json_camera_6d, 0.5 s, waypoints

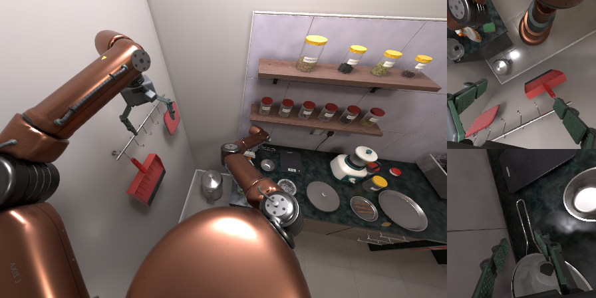R 330 -40 1244, 42 30 86, -20 95 -24, 62. L -273 -93 595, 0 61 79, -82 46 -35, 138. Camera 1076, 0 -61 -79
{"right": {"position": [0.330, -0.040, 1.244], "rotation": [0.887, 0.067, -0.456, -0.196, 0.950, -0.242], "gripper": 0.062}, "left": {"position": [-0.273, -0.093, 0.595], "rotation": [0.575, 0.649, -0.498, -0.818, 0.457, -0.349], "gripper": 0.138}}

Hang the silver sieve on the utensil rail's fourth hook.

{"right": {"position": [0.328, -0.014, 1.273], "rotation": [0.947, 0.083, -0.311, -0.193, 0.921, -0.340], "gripper": 0.062}, "left": {"position": [-0.272, -0.093, 0.595], "rotation": [0.575, 0.650, -0.498, -0.818, 0.457, -0.349], "gripper": 0.138}}
